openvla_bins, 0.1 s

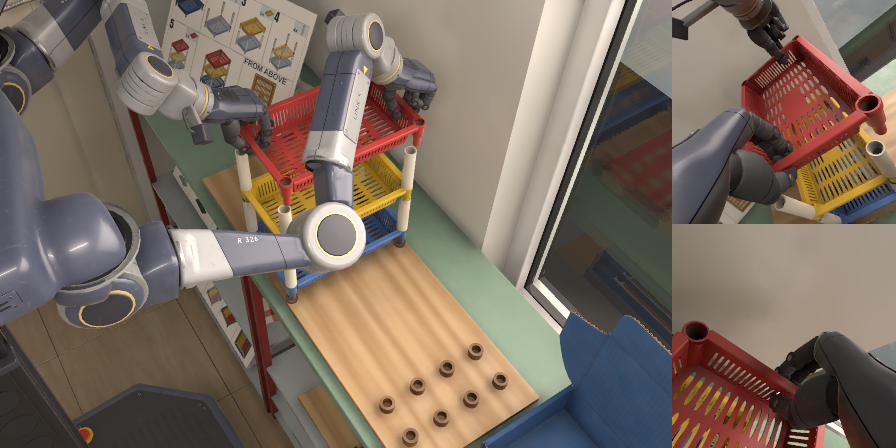R 116 -196 1259, -1 63 77, 85 -41 34, 0, tips 15 35 124, 24 52 125, 5 49 123, -10 43 56, -22 42 51. L -137 -129 1205, 13 56 82, -84 50 -21, 1, tips 15 -40 123, 23 -56 125, 7 -56 125, -10 -43 56, -22 -42 51. Base. Camera 1215, 0 -63 -78

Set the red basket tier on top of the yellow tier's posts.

126 128 132 128 128 128 0 128 128 128 128 128 128 128 128 128 128 128 128 128 128 128 126 129 132 128 128 128 0 128 129 129 128 129 128 128 128 128 128 128 128 128 128 128 128 128 128
